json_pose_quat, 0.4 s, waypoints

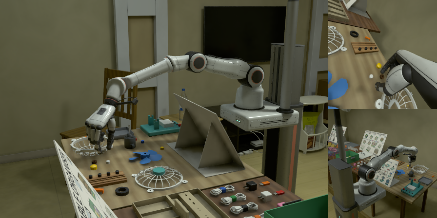R 898 160 66, 1 1 -100, 77 64 1, 22, tips 21 37 177, 22 97 178, 9 62 105, -14 57 93, -31 55 85. Base. Camera 1085 1624 631, -30 -92 -26, -95 31 -1
{"arm": {"position": [0.898, 0.160, 0.066], "rotation": [0.005, 0.425, 0.905, 0.006], "gripper": 0.022, "thumb": [0.021, 0.037, 0.177], "index": [0.022, 0.097, 0.178], "middle": [0.009, 0.062, 0.105], "ring": [-0.014, 0.057, 0.093], "little": [-0.031, 0.055, 0.085]}, "base": [0.000, 0.000, 0.000]}

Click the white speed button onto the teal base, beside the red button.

{"arm": {"position": [0.890, 0.179, 0.044], "gripper": 0.021, "thumb": [0.022, 0.037, 0.177], "little": [-0.030, 0.056, 0.085]}}
